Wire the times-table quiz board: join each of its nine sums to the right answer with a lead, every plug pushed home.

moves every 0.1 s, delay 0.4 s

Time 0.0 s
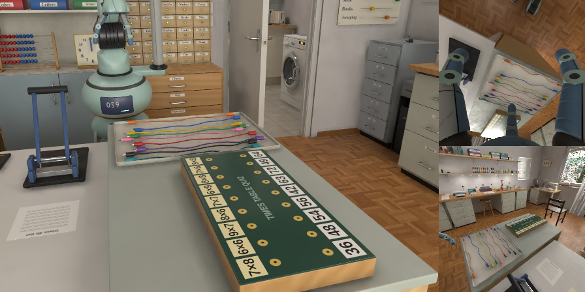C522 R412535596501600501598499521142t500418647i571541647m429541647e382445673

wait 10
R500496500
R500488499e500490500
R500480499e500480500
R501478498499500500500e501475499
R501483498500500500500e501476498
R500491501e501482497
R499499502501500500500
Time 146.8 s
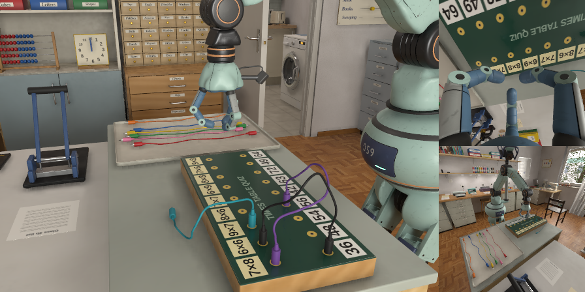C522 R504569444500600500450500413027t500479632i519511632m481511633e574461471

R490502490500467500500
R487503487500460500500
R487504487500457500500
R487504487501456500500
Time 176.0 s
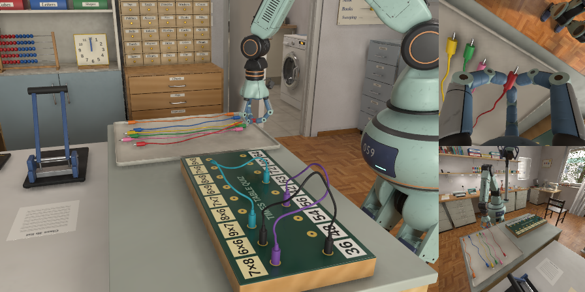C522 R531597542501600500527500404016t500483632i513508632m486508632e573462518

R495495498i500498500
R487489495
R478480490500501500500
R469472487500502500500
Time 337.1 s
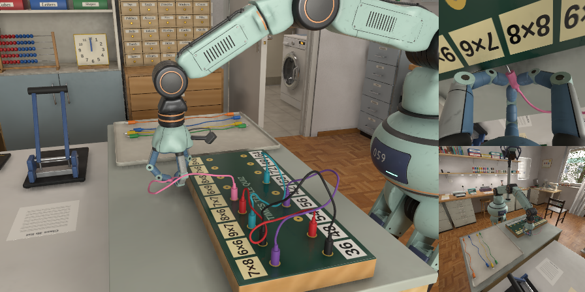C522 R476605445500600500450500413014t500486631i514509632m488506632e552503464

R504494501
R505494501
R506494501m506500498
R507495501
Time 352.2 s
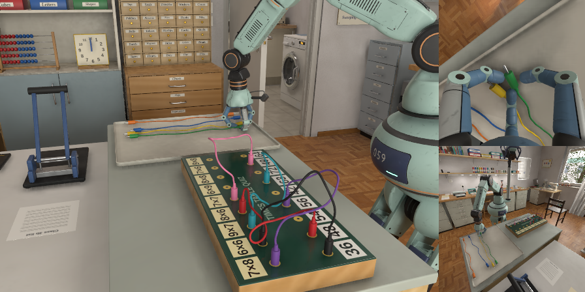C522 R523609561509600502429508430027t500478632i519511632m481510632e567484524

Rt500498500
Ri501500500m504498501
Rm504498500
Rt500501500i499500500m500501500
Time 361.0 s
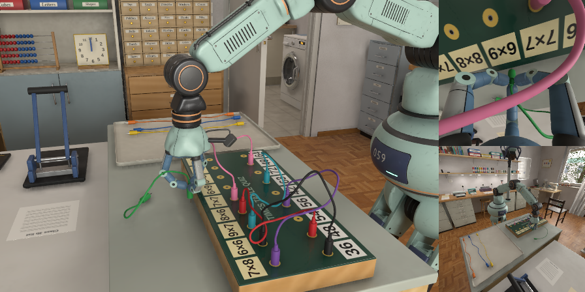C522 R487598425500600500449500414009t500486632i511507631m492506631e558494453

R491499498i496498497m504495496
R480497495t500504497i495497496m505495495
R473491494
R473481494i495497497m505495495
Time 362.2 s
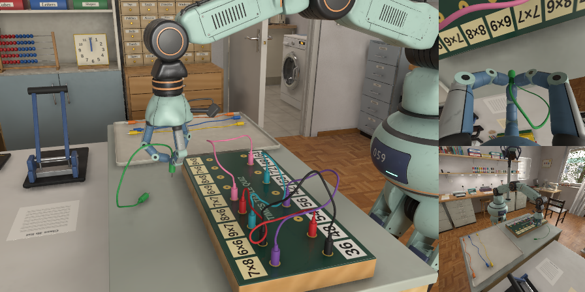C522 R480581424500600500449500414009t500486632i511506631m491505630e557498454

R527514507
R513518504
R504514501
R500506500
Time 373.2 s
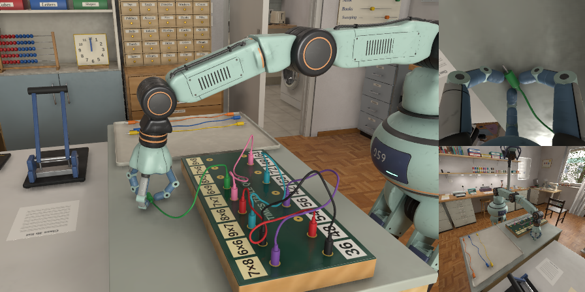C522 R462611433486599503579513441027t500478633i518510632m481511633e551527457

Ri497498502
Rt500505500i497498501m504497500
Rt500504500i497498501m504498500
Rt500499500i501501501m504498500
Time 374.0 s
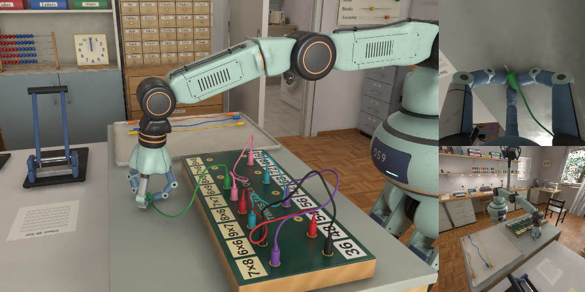C522 R462611433486599503579513441018t500483633i515509631m486508633e551529457

R500500501
R499496500m503499498
R499492500i498498499
R500488500t500501500
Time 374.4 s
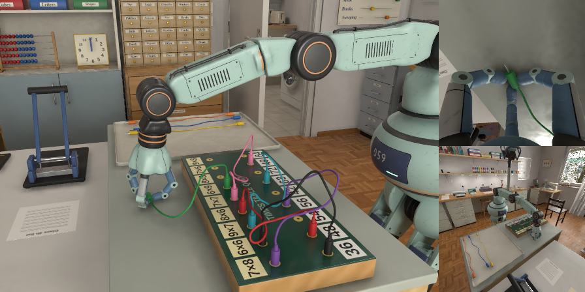C522 R462611433486599503579513441016t500483632i515509631m488507632e551529457

R501482500500500499500i496498498
R500474500499501499500
R501465502498506498500m502500499
R502459505498514498500i496498497
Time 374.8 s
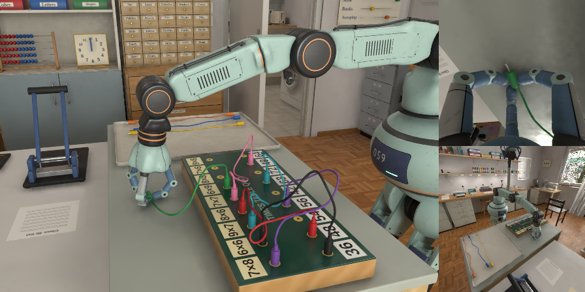C522 R462609433486599503579513441015t500485632i515509632m488506632e551527457

R504460510497529497500
R506466515495542496500
R509479523495548494500
R511489531497549493500m503501499
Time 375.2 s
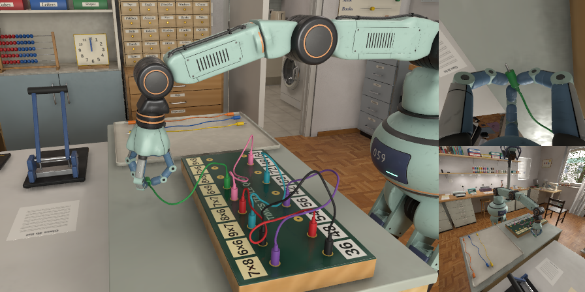C522 R462598433488599502577511437014t500485632i515509632m488506632e551520457

R513498535498549494500
R514503536499548496500
R512511531500541498500
R509520524500532500500
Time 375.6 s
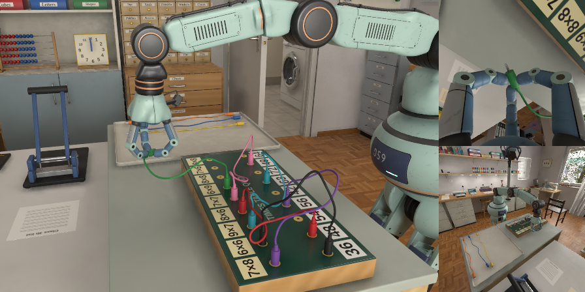C522 R464584440495600501532503405014t500485632i515508631m488506632e551512461

R505531513500518501500
R502539504500506501500
R500538500500500501500i496499498
R499528500500499502500
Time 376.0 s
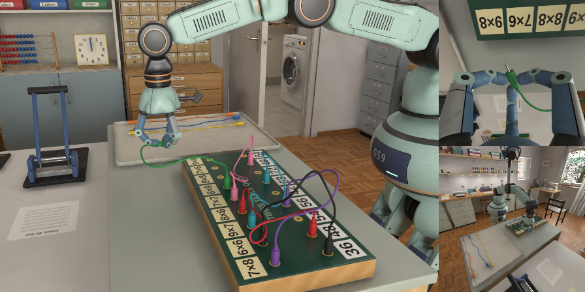C522 R470585455502600500464501407014t500485632i515508631m488507632e552502469

R500515500
hold
R500501500
hold
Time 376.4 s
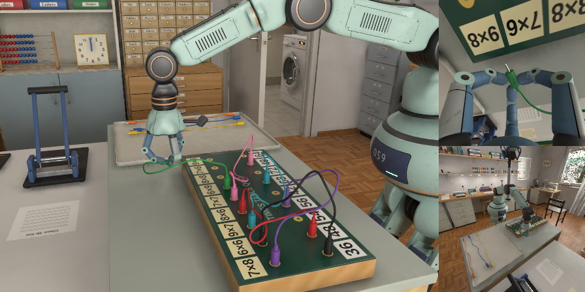C522 R471600458501600500449501414014t500485632i515508631m488507632e551505470

R501500500i495498497m503500499
R503501500t500503499i492496495m505499498
R504502501m506499497
R505501502
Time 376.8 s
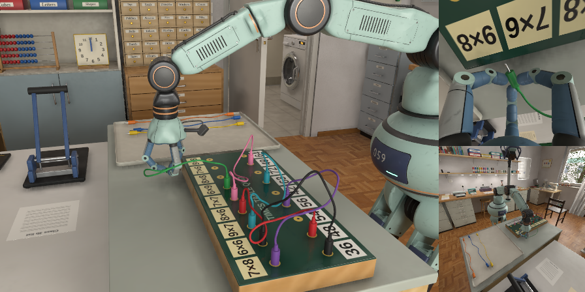C522 R471604458500600500450500414014t500485632i515509631m488507632e550507470

R505499502t500502498
R504497501i492496495
R504495501t500501499i493496495
R504494501
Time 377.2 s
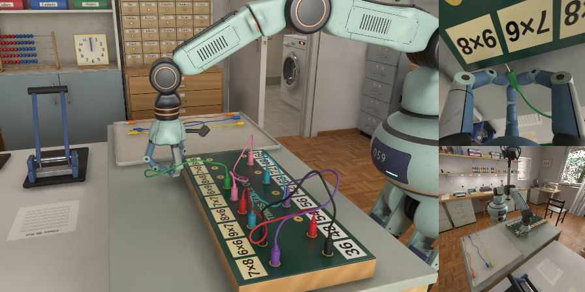C522 R472605458500600500450500414014t500485632i514509631m489507632e551505470

R504494501
R504494501
R505494501
R506495501
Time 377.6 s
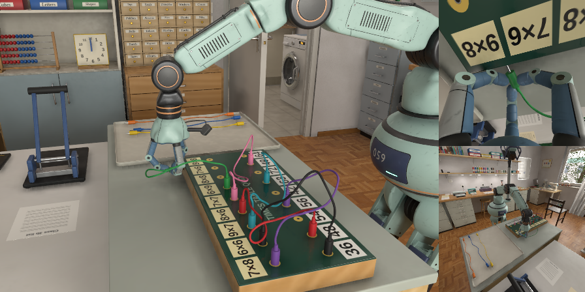C522 R473604459500600500450500413013t500486631i514509631m489507632e551503471

R507495501m504499499
R508496502
R508498502i492494494
R503497501t500503498i497498500m505496497
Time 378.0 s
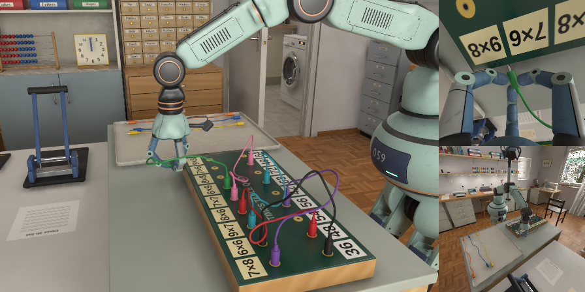C522 R474601459499600500450500413014t500485633i514510631m489507631e552500471

Ri499499501
hold
hold
Rt500502499m502497498
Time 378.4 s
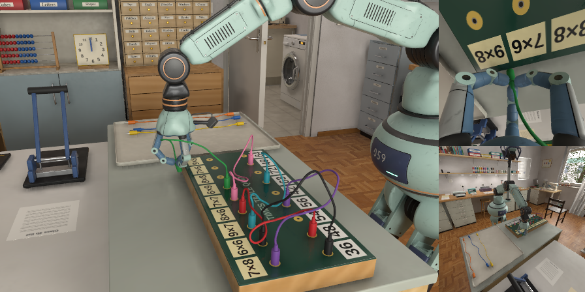C522 R476600460500600500450500414009t500487631i511507629m490507631e553496471

hold
R498500500500499500500m503497497
R490498500500494500500t500503499i497499499
R482494501500487500500t500504498i496498498m505497497
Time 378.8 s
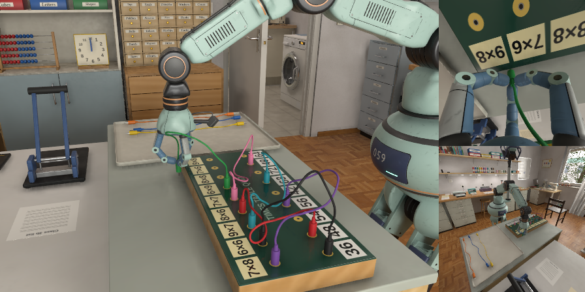C522 R477599460500600500450500414009t500487631i512507631m491506631e553495471

R482490503500476499500
R488486504500468500500t500504498
R495481504500469500500i495497497
R501476504500477500500t500505497i494497496m506497495
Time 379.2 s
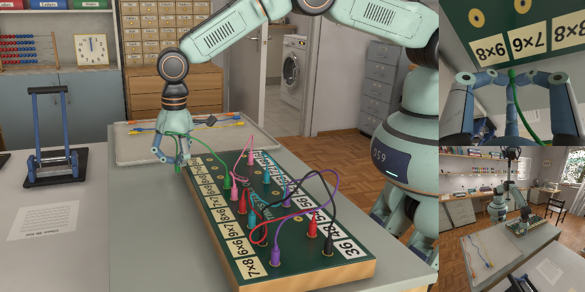C522 R475599460500600500453500412009t500487631i512507631m491505631e553497471

R506473504500485500500i493496496m507496495
R509475503501491500500t500506496i493496495m508496494
R506484502501495500500
R502495500
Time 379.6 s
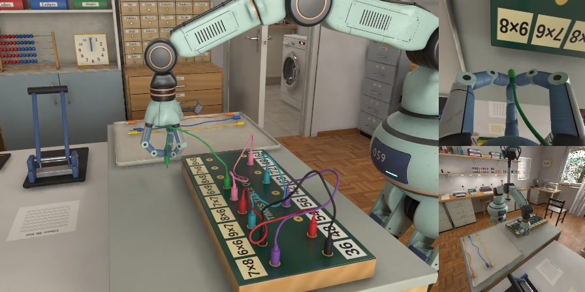C522 R470594461500600500487500401008t500487632i512507631m491505631e551501472

hold
hold
hold
hold
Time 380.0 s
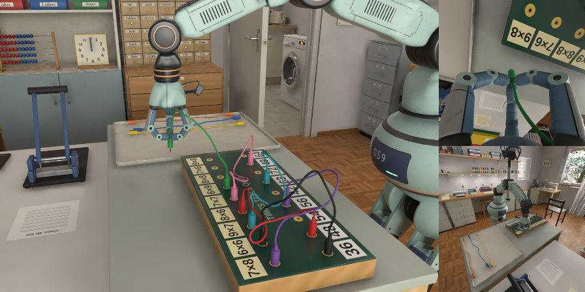C522 R472583462500600500509500400008t500487632i512507631m491505631e554492473

R501490501
R503478501
R508465500
R514457498500502499500
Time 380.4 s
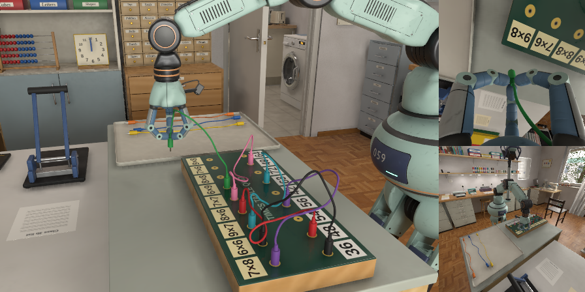C522 R472583462500600500509500400008t500487632i512507631m491505631e554492473

R527458492500508500500
R541465487499514500500
R552475487499518499500
R559483491500520499500
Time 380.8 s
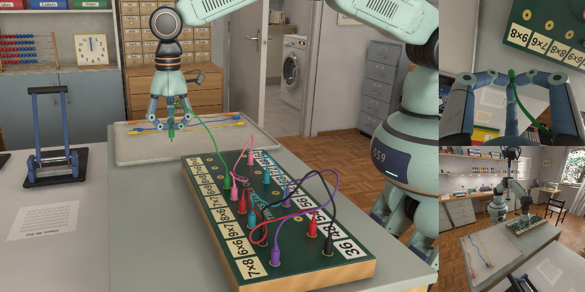C522 R474574462500600500509500400008t500487632i512507632m491505631e557486473

R562492499500520499500
R563497505500520499500
R563500501500522499500
R559501489500524499500
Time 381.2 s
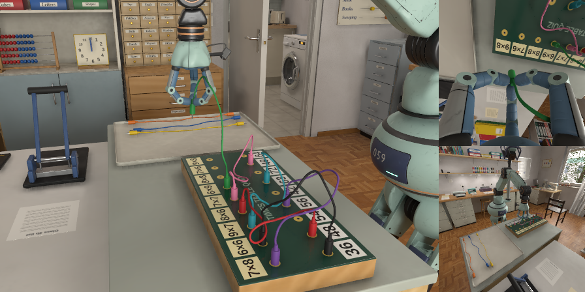C522 R490559458500600499490499400008t500487632i512507632m491505631e571465472

R546501469500526499500
R530500451499527499500
R517500440499526499500
R510500437499524499500
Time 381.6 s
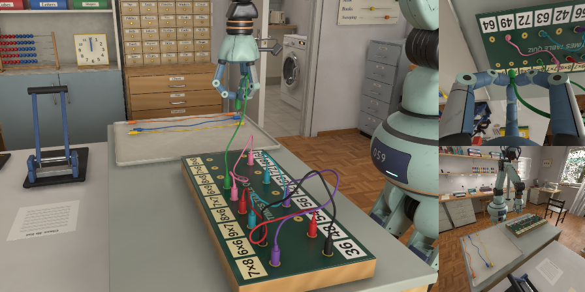C522 R514556459499600500464500407008t500487632i512507632m491505631e591448474

R507501435499524499500
R507501435499523500500
R506500440499521500500
R506500446499519500500
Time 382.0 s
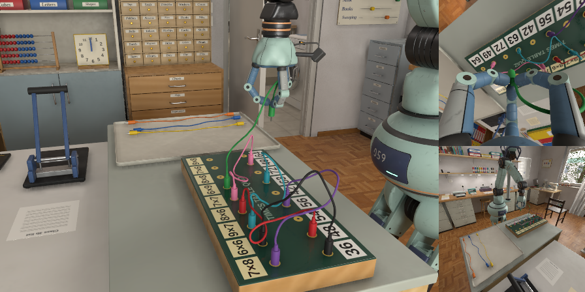C522 R533556440500600500428500431008t500487632i512507632m491505631e599444469

R504500458499515500500
R503500471499510500500
R501500485499505500500
hold
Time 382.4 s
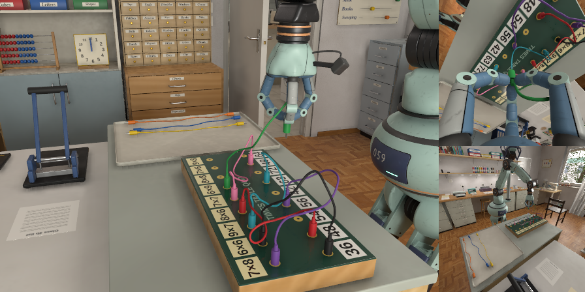C522 R536556413500600500409500459008t500487632i512507632m491505631e597448457

R500500500
hold
R501501500
R504506499
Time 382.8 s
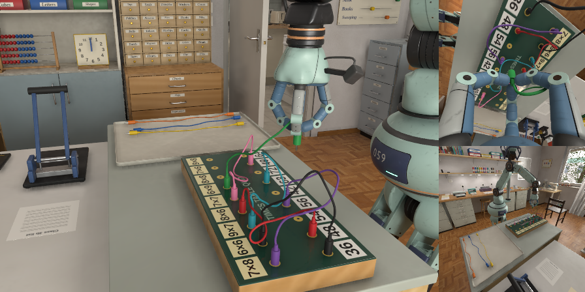C522 R538556400500600500403500475008t500487632i512507632m491505631e596452451

R508513498
R507523498
R504531499
R502536499
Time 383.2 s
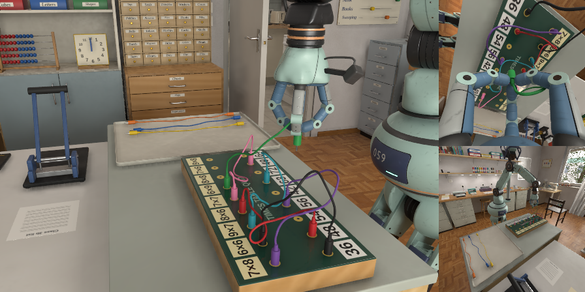C522 R538556400500600500403500475008t500487632i512507632m491505631e596452451

R500536499
R500535500
R500532501
R500525501
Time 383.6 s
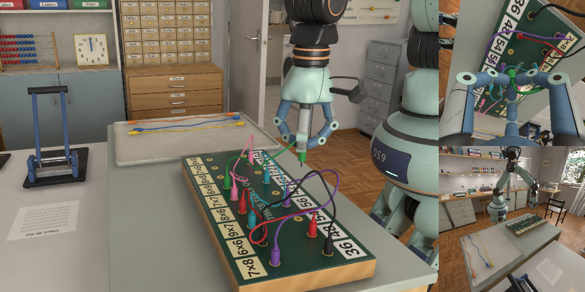C522 R541564399500600500403500475008t500487632i512507632m491505631e594454448

R501519501
R501510501
hold
hold
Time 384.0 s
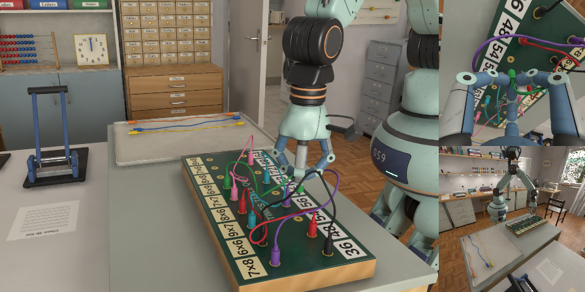C522 R541581399500600500403500475008t500487632i512507632m491505631e589460444

hold
hold
R501503498
R502506497
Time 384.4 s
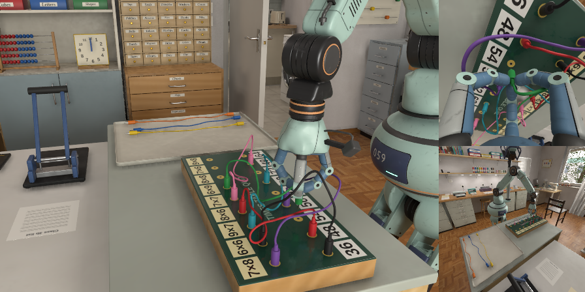C522 R541586399500600500403500475008t500487632i512507632m491505631e587462443

R502508498
R500507500
hold
R500501500
hold
